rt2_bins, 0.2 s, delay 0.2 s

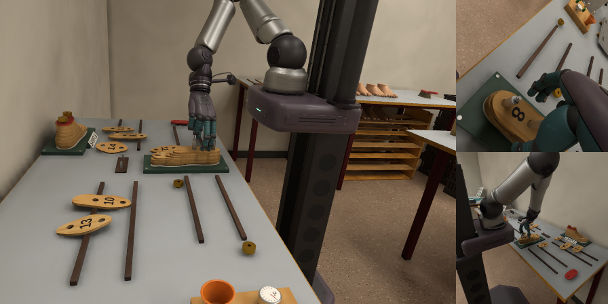R 303 48 79, 10 -8 -99, -11 99 -9, 68, tips 15 4 124, 24 88 125, 6 88 125, -10 40 65, -22 39 59. Base. Camera 458 899 378, -25 -90 -35, -97 23 10

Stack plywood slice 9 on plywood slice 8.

0 132 124 146 128 128 128 92 128 133 128 128 125 128 128 125 128 128 128 128 128 128 128 128 128 128
